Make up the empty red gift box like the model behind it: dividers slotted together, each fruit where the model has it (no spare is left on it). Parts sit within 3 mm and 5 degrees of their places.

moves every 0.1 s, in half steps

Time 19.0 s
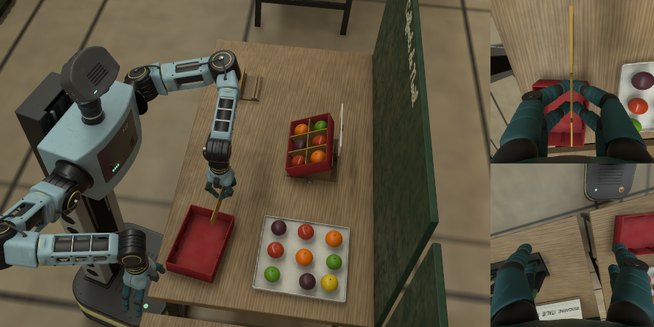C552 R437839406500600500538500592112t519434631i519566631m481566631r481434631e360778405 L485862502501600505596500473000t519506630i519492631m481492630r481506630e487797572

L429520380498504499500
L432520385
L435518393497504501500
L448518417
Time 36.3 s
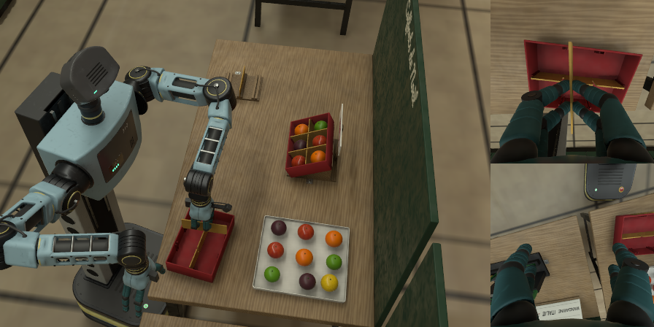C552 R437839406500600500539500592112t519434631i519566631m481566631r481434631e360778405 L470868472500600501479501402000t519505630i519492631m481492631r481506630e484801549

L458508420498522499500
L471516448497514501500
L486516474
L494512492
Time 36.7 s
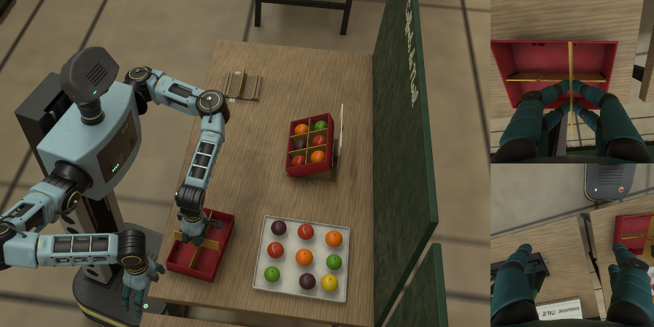C552 R437839406500600500538500592112t519434631i519566631m481566631r481434631e360778405 L466870463500600501471501404000t519505630i519492631m481492631r481506630e479804537

L498506499498502499500
hold
L497500501498500499500
hold
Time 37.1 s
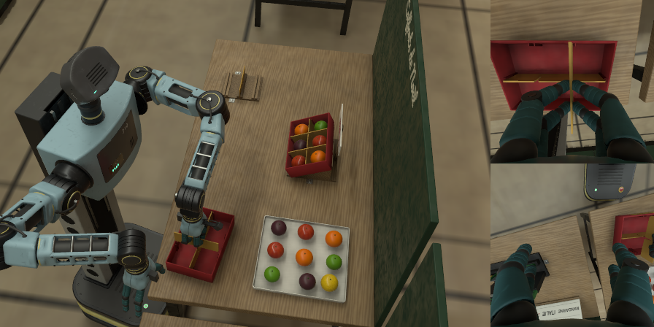C552 R437839406500600500538500592112t519434631i519566631m481566631r481434631e360778405 L466871462500600500470500405000t519505630i519492631m481492631r481506630e479804537

Lt500487493i500520489m500517491r500486493
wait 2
L499498504
L499500504
L501508503500502500500
L501518503
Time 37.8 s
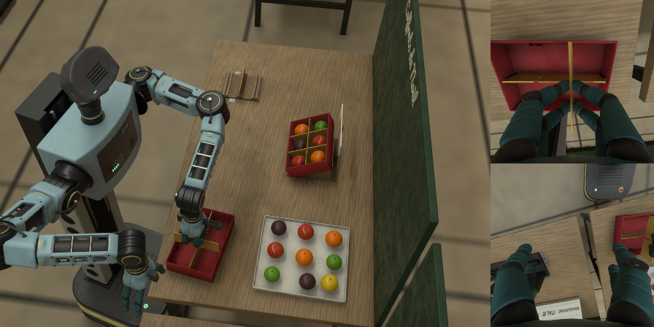C552 R437839406500600500538500592112t519434631i519566631m481566631r481434631e360778405 L466872462500600500470500405000t519505630i519492631m481492631r481506630e479805537

L501524503
L501526503
L499526502500500500500
L499528504
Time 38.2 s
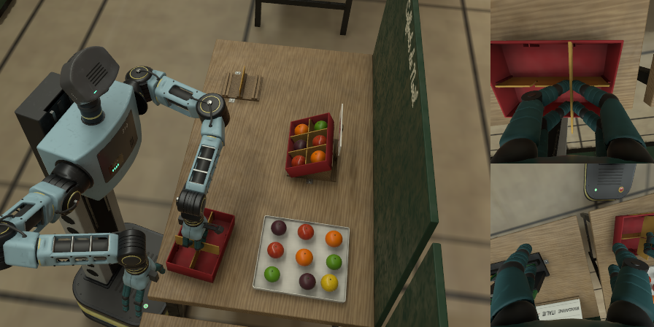C552 R437839406500600500538500592112t519434631i519566631m481566631r481434631e360778405 L466877462500600500470500405000t519505630i519492631m481492631r481506630e479807537

L499528504
L499528504
L499528504
L499530504
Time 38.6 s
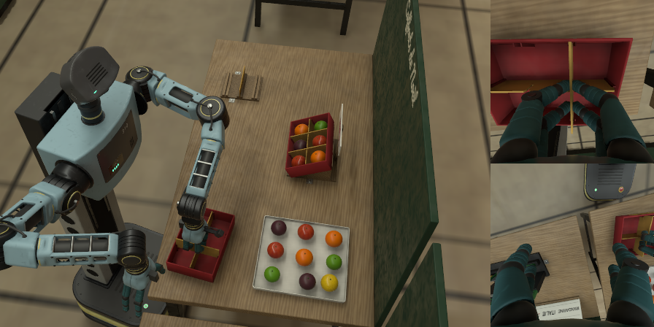C552 R437839406500600500538500592112t519434631i519566631m481566631r481434631e360778405 L466881462500600500469500405000t519505630i519492631m481492631r481506630e479809536

L499528502
L499524502
L499518502
L499512504
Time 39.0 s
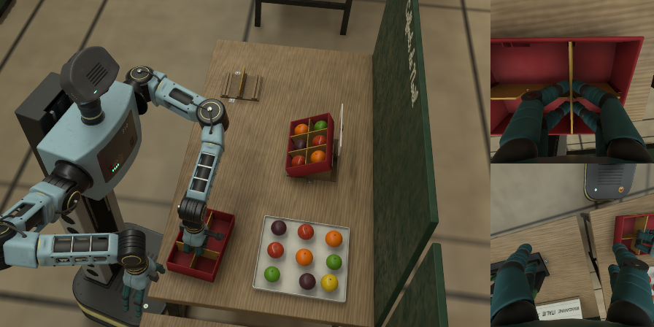C552 R437839406500600500538500592112t519434631i519566631m481566631r481434631e360778405 L466886462500600500469500405000t519505630i519492631m481492631r481506630e478812536

L499506504
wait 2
Lt500490495i500515492m500513494r500489495
Lt500496499i500505498m500504499r500496499
Lt500501500i500499500m500499500r500501500
Lt500503500i500497500m500497500r500503500
Lt500505500i500495500m500495500r500505500
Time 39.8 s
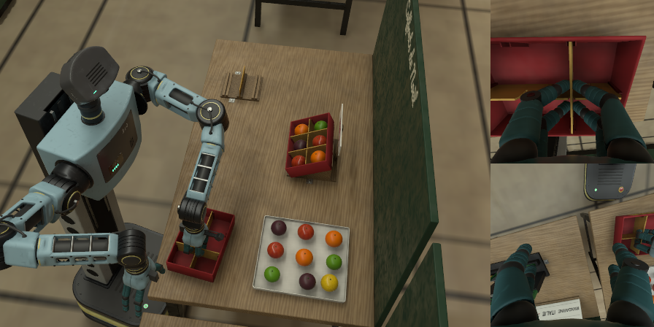C552 R437839406500600500538500592112t519434631i519566631m481566631r481434631e360778405 L466887462500600500469500405000t519507631i519490631m481491631r481508631e478812536

Lt500510500i500492500m500492500r500509500
Li500495500m500494500r500507500
Lt500505500m500497500
hold
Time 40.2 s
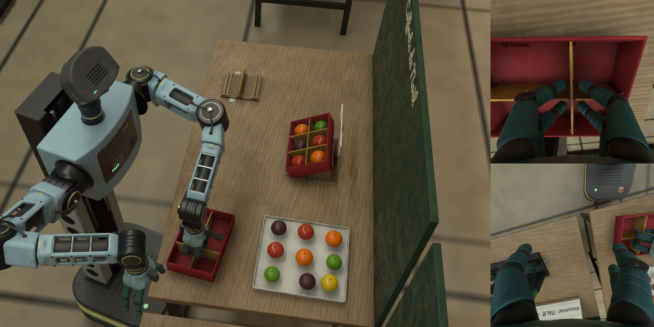C552 R437839406500600500538500592112t519434631i519566631m481566631r481434631e360778405 L466887463500600500470500405017t519516631i519484631m481484631r481516631e478812536

L499496502
L499492502
L501470504
L502448511500498500500
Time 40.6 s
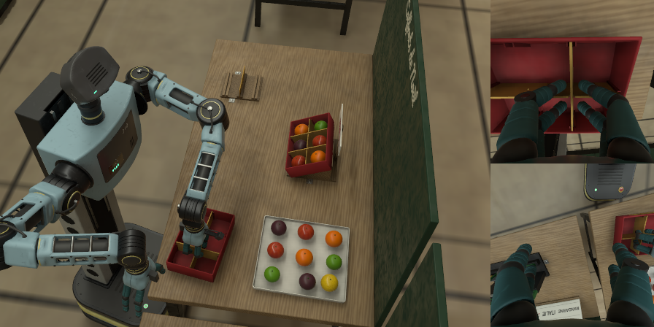C552 R437839406500600500538500592112t519434631i519566631m481566631r481434631e360778405 L466885462500600500469500405017t519516631i519484631m481484631r481516631e478811536

L517438538500492500500
L531442568500482500500
L547462597500474500500
L558480615502470501500
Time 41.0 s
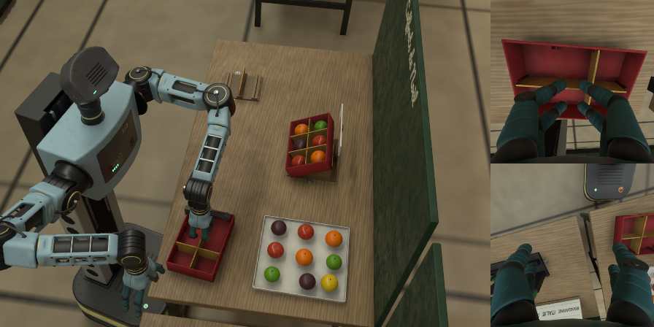C552 R437839406500600500538500592112t519434631i519566631m481566631r481434631e360778405 L472875474500600499480499402017t519516631i519484631m481484631r481516631e483805546

L561492623502470501500
L561496623502468501500
L559496622502468501500
L559496622502468501500e504490618
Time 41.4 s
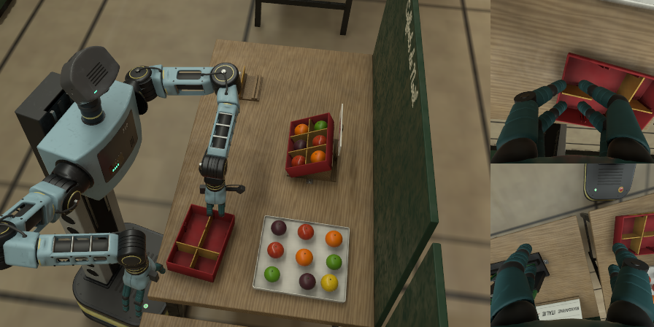C552 R437839406500600500538500592112t519434631i519566631m481566631r481434631e360778405 L481874492500600499496499400017t519516631i519484631m481484631r481516631e488804567

L561498625504468501500e496492617
L561498625504468501500e487496616
L561498625502468501500e479498611
L561498625502468501500
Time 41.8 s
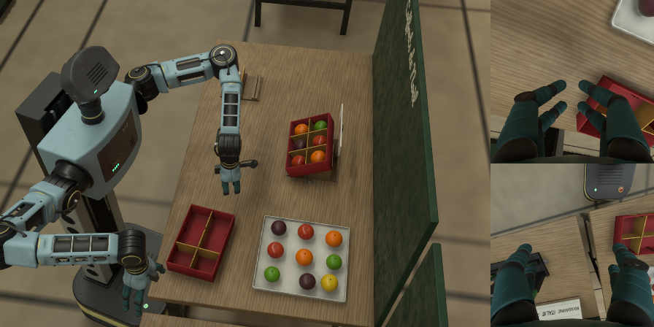C552 R437839406500600500538500592112t519434631i519566631m481566631r481434631e360778405 L493874516500600499518499402017t519516631i519484631m481484631r481516631e486802588

L559498624502468501500
L556496625502468501500
L551498628502468501500
L548498631503466499500
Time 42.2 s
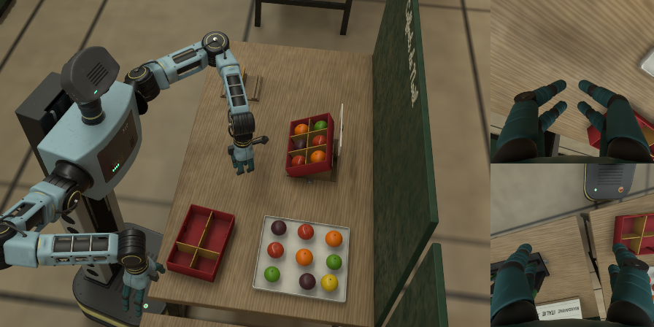C552 R437839406500600500538500592112t519434631i519566631m481566631r481434631e360779405 L502873534500600499534499406017t519516631i519484631m481484631r481516631e479804607

L539498632503466499500
L532498634503466499500
L523498635502468501500
L519498636502468501500
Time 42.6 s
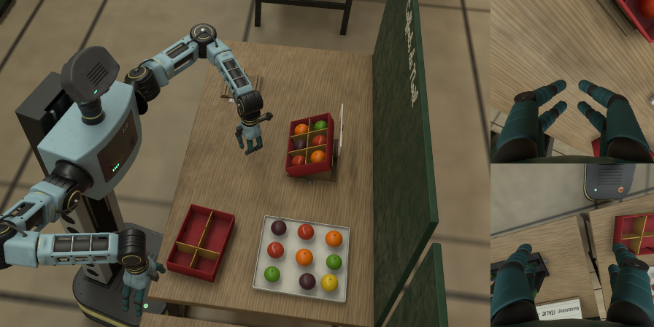C552 R437839406500600500538500592112t519434631i519566631m481566631r481434631e360779405 L508873560500600499554499416017t519516631i519484631m481484631r481516631e467808622

L510498637502468501500
L504498637502466501500
L495498638502466501500
L490498638503468499500
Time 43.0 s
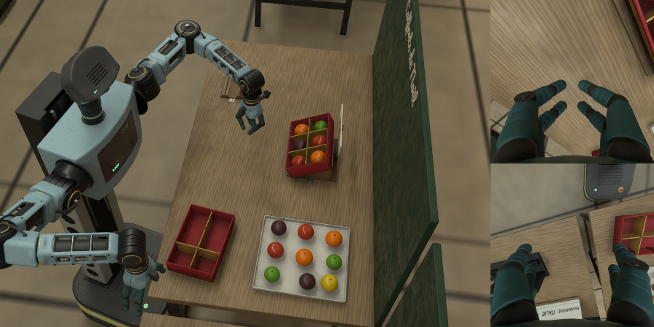C552 R437839406500600500538500592112t519434631i519566631m481566631r481434631e360779405 L509872580500600499568499426017t519516631i519484631m481484631r481516631e453813632

L488496638503468499500
L486498637502468501500e426530525
L488498638504468501500
L489498636502468501500
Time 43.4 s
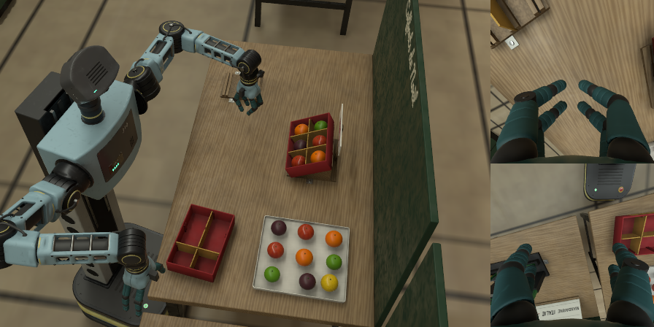C552 R437839406500600500538500592112t519434631i519566631m481566631r481434631e361778405 L507872606500600499582499442017t519516631i519484631m481484631r481516631e438817638

L487498635502468501500
L486498637502468501500
L486498637502468501500e465514505
L486496637502468501500e472512503
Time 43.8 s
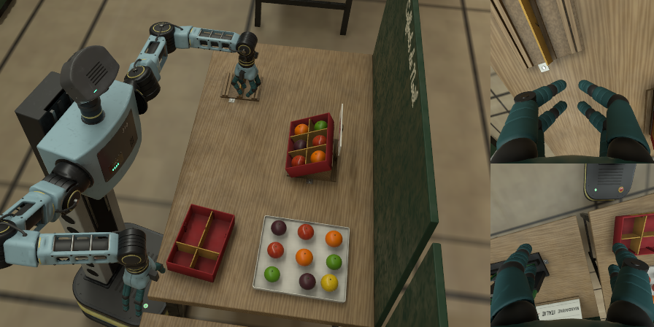C552 R437839406500600500538500592112t519434631i519566631m481566631r481434631e361778405 L505871627500600499590499457017t519516631i519484631m481484631r481516631e430820640

L486496637502468501500e485510501
L487498635504468501500
L487498629504470499500
L487498618504472499500
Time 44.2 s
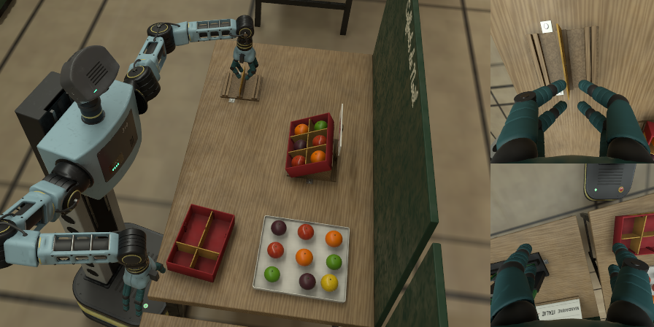C552 R437839406500600500538500592112t519434631i519566631m481566631r481434631e361778405 L504871650500600499597500474017t519516631i519484631m481484631r481516631e428821640

L489498593503478499500
L491500569503484499500
L495502539502490501500
L496504518
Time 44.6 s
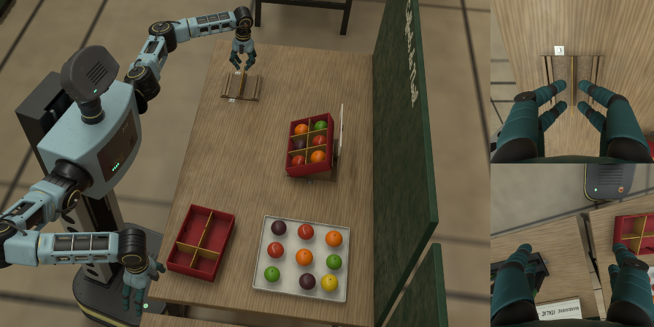C552 R437839406500600500538500592112t519434631i519566631m481566631r481434631e361778405 L502871664500600499599500485017t519516631i519484631m481484631r481516631e429819640

hold
hold
hold
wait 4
L495520484e492512499
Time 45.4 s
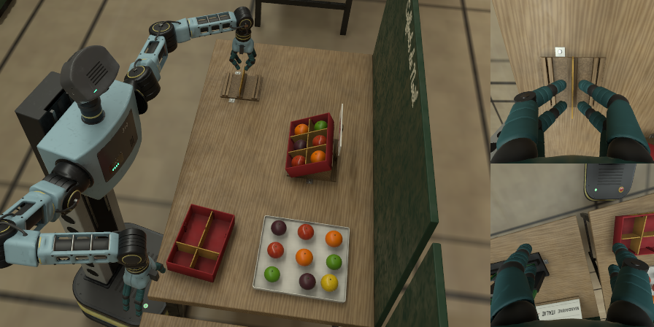C552 R437839406500600500538500592112t519434631i519566631m481566631r481434631e361778405 L502872664500600500599500486017t519516631i519484631m481484631r481516631e430819640

L494540468501500498500
L493554464
L494556468
L494550481
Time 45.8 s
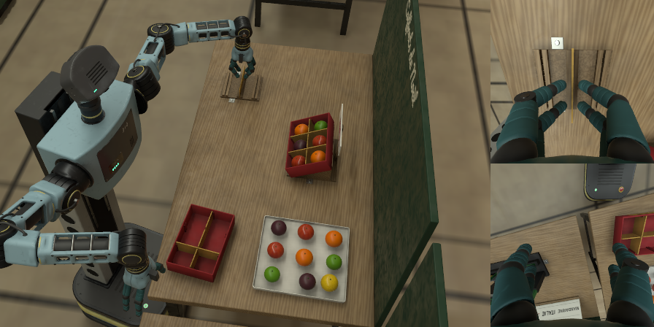C552 R437839406500600500538500592112t519434631i519566631m481566631r481434631e361778405 L502880659500600500599500486017t519516631i519484631m481484631r481516631e427821640

L495542490500502500500
L497526497
hold
hold
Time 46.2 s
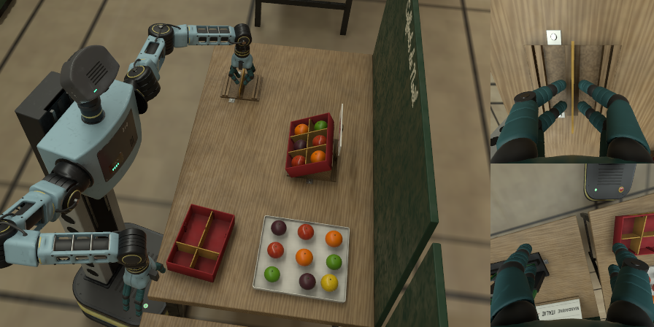C552 R437839406500600500538500592112t519434631i519566631m481566631r481434631e361778405 L501886658500600500599500485017t519516631i519484631m481484631r481516631e427821640

Lt500495500i500504500m500505500r500496500
hold
Lt500495500i500504500m500505500r500496500
Lt500495500i500504500m500505500r500496500
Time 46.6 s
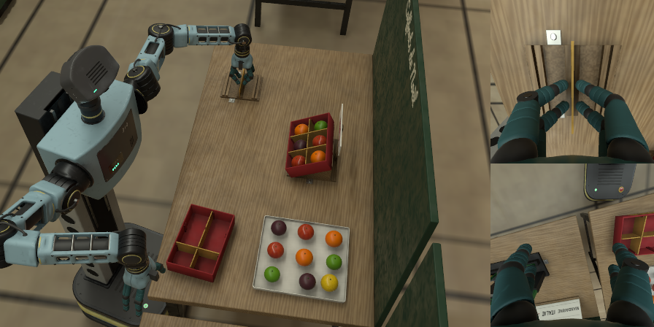C552 R437839406500600500538500592112t519434631i519566631m481566631r481434631e361778405 L501886658500600500599500485010t519512631i519487631m481488631r481513631e427821640

Lt500495500i500504500m500505500r500496500
Lt500495500i500504500m500505500r500496500
Lt500495500i500504500m500505500r500496500
Lt500501500i500504500m500500499r500496500
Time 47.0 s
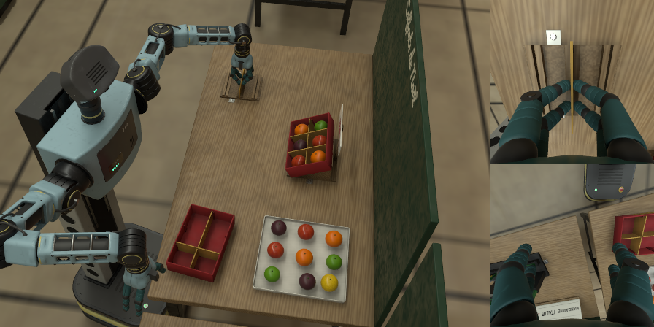C552 R437839406500600500538500592112t519434631i519566631m481566631r481434631e361778405 L501886658500600500599500485000t519507632i519491631m481492632r481509631e427821640

Lt500498499i500501500m500502499r500499500
Lt500494497i500507497m500510496r500493497
Lt500488495i500514493m500517492r500487493
Lt500486493i500519490m500521489r500482490
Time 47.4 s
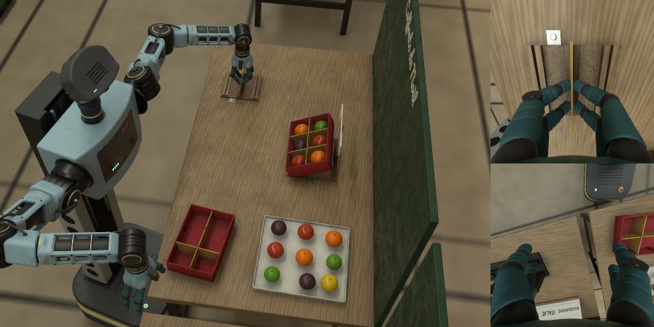C552 R437839406500600500538500592112t519434631i519566631m481566631r481434631e361778405 L501886658500600500599500485000t519506631i519492631m481493631r481507630e427821640

hold
hold
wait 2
L498472499
L497442497e496502501
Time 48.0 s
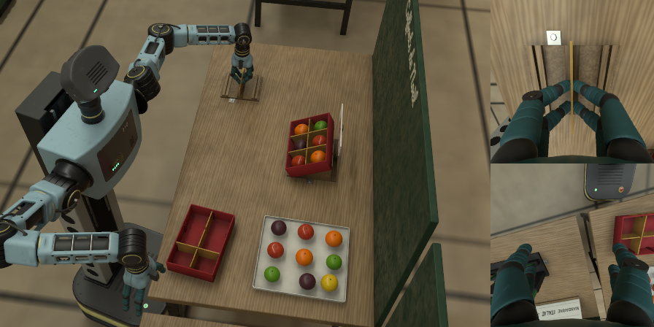C552 R437839406500600500538500592112t519434631i519566631m481566631r481434631e361778405 L502883658500600500599500485000t519506631i519492631m481493631r481507630e427821640

L498416487e496502501
L500408470500504500500
L504428434500516500500
L506454398500528500500
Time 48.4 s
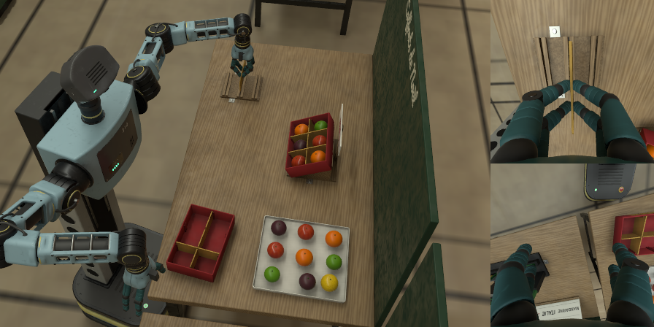C552 R437839406500600500538500592112t519434631i519566631m481566631r481434631e361778405 L502870651501600501598499480000t519506631i519492631m481493631r481507630e426821640

L508478374500536500500
L509492363499538502500e518500498
L510496360499538502500
L511498358497538501500
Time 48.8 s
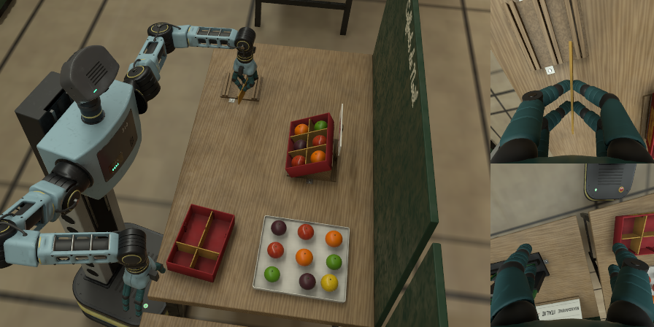C552 R437839406500600500538500592112t519434631i519566631m481566631r481434631e361778405 L505868627501600502591500459000t519506631i519492631m481494631r481507630e428821640

L510500360497538501500
L509500359497538501500
L509500359498536499500
L509498357498536499500
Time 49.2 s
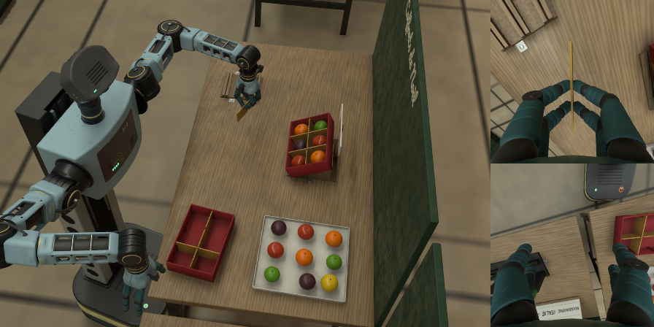C552 R437839406500600500538500592112t519434631i519566631m481566631r481434631e361778405 L507868603501600501580500440000t519506631i519492631m481494631r481507630e437817638

L509500359497538501500
L509500359497538501500
L506500360497538501500
L500500358498538499500
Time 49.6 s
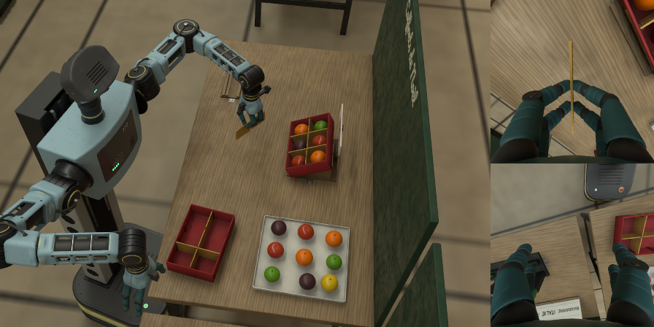C552 R437839406500600500538500592112t519434631i519566631m481566631r481434631e361778405 L509868579500600501564501424000t519506631i519492631m481494631r481507630e452812633

L492498358498538499500e586470441
L485498359498538499500e585470432
L476498361498540499500e577466429
L469500362498540499500
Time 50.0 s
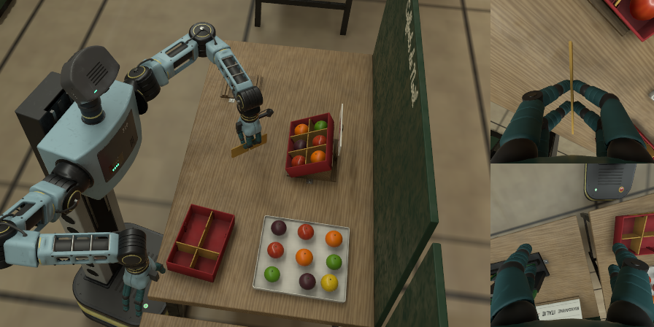C552 R437839406500600500538500592112t519434631i519566631m481566631r481434631e360778405 L507868555501600501545501411000t519506631i519492631m481494631r481507630e467807622

L460500365498540499500i500519490
L450500369497538501500
L443500370497538501500
L436500372497538501500
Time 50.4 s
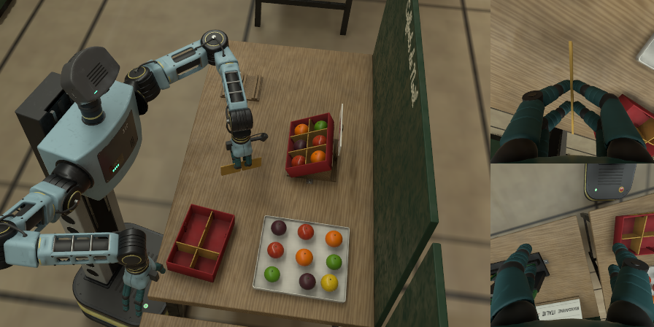C552 R437839406500600500538500592112t519434631i519566631m481566631r481434631e360779405 L499868532501600501524501403000t519506631i519492631m481494631r481507630e478803607

L433500375498538499500
L431500377498538499500e539484388
L430498378497538501500e531488386
L428500378497538501500e523490379
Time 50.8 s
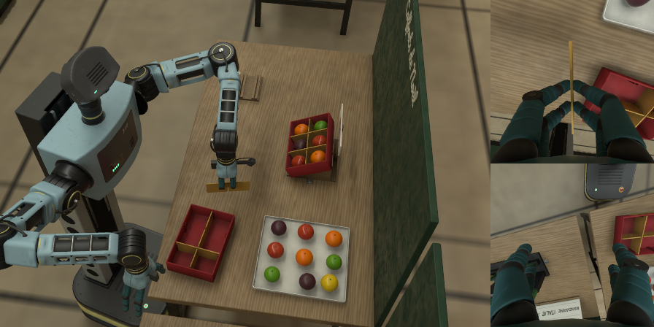C552 R437839406500600500538500592112t519434631i519566631m481566631r481434631e360778405 L488868511501600501501501400000t519506631i519492631m481494631r481507630e486800588

L430500378497536501500e513494376
L430500378497536501500t500488495i500519489m500519490
L432500383497536501500
L437502394498534499500
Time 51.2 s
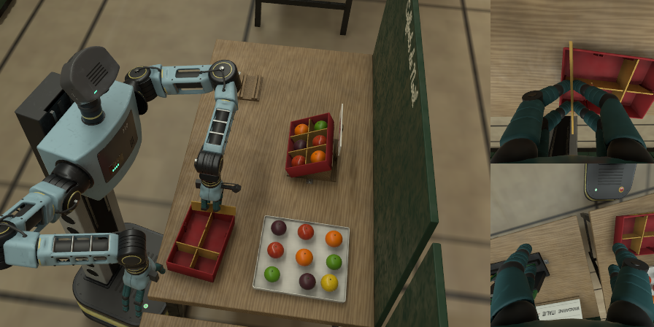C552 R437839406500600500538500592112t519434631i519566631m481566631r481434631e360778405 L477868489500600501480501402000t519506631i519493631m481493631r481507630e487800566

L452508420498524499500
L469516449498516499500
L483516475
L493512491
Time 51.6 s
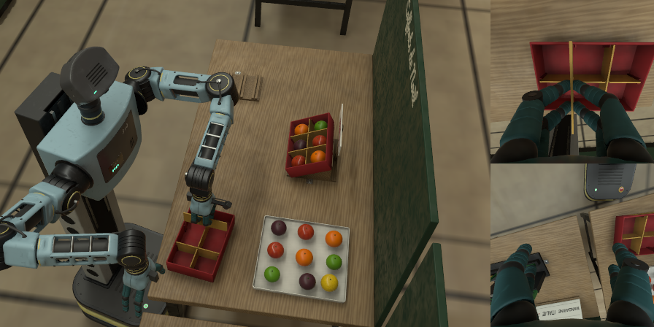C552 R437839406500600500538500592112t519434631i519566631m481566631r481434631e360778405 L472870480501600501471501404000t519506631i519492631m481493631r481507630e485802554

L498506499
hold
L499500504498500499500
hold
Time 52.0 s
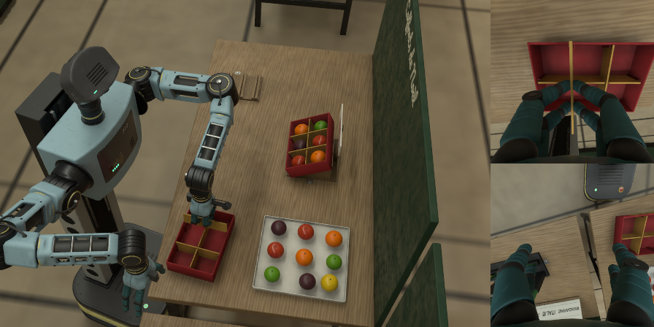C552 R437839406500600500538500592112t519434631i519566631m481566631r481434631e360778405 L472871480501600500471501404000t519506631i519492631m481493631r481507630e485802554

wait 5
L499500504
hold
hold
L500510506499502502500
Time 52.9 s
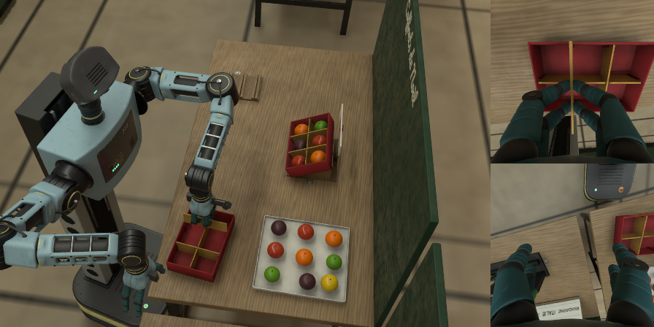C552 R437839406500600500538500592112t519434631i519566631m481566631r481434631e360778405 L472871480501600500471500404000t519506631i519492631m481493631r481507630e486802554

L500520506501504504500
L501526504
L499526502
L499526502
